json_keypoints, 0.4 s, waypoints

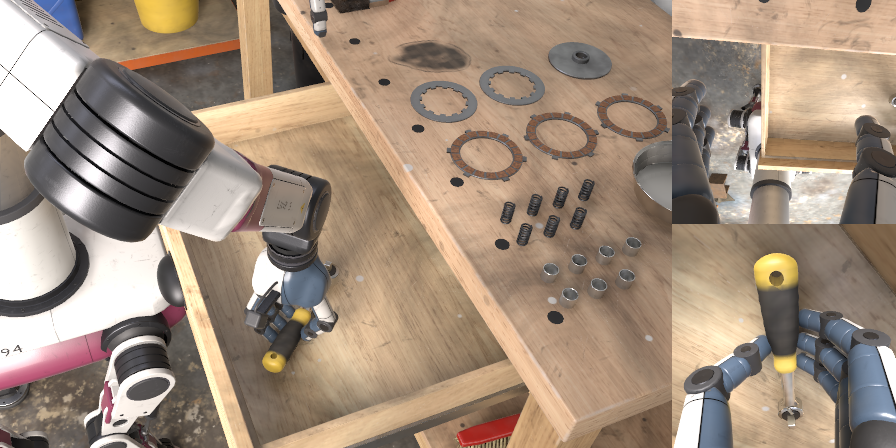R 376 -403 37, 0 0 -100, -70 71 0, 19, tips 0 -19 144, 23 20 146, 0 17 147, -23 17 147. L 531 -12 274, 0 0 -100, 0 -100 0, 126, tips 0 76 145, 23 -74 147, 0 -74 147, -23 -74 147. Camera 199 -941 844, 27 63 -73, 93 -37 3
{"right": {"points": [376.9, -402.7, 156.6, 390.1, -416.5, 36.5, 362.7, -388.8, 36.6], "thumb": [0.0, -19.2, 144.3], "index": [23.0, 19.6, 146.1], "middle": [0.0, 17.5, 147.2], "ring": [-23.0, 16.8, 146.8]}, "left": {"points": [530.9, -11.9, 394.0, 530.9, -84.9, 274.0, 530.9, 61.2, 274.0], "thumb": [0.0, 75.8, 144.9], "index": [23.0, -74.1, 146.5], "middle": [0.0, -74.1, 146.5], "ring": [-23.0, -74.1, 146.5]}}

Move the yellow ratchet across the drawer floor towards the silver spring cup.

{"right": {"points": [376.3, -403.7, 138.4, 385.7, -411.8, 18.4, 368.7, -394.5, 18.3], "thumb": [0.0, 3.0, 134.1], "index": [23.0, 8.4, 142.7], "middle": [0.0, 3.3, 141.8], "ring": [-23.0, 4.6, 142.2]}, "left": {"points": [530.9, -11.7, 394.0, 530.9, -84.7, 274.0, 530.9, 61.4, 274.0]}}
